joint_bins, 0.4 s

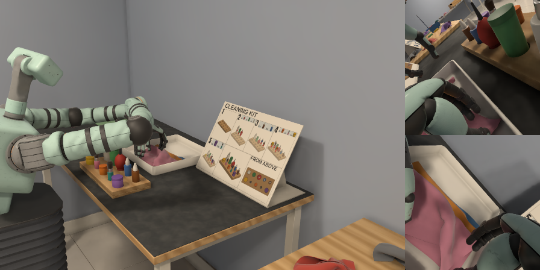R joints 110 56 -76 102 99 -95 102, 605 -94 894, -9 -1 -100, 100 -1 -9, 36, tips 13 15 104, 18 63 105, 3 64 106. L joints 88 39 -51 71 135 -96 -18, 590 40 826, -14 -1 -99, 9 100 -2, 22, tips 13 -22 104, 17 -57 105, 3 -56 105. Torso joints 111. Base. Camera -127 -1452 1461, 55 77 -32, 82 -58 0

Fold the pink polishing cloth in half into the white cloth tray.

128 128 128 128 128 128 128 115 128 128 128 128 128 128 128 128 128 127 127 127 127 126 129 127 69 128 128 128 128 128 128 128 128 128 128 128 128 128
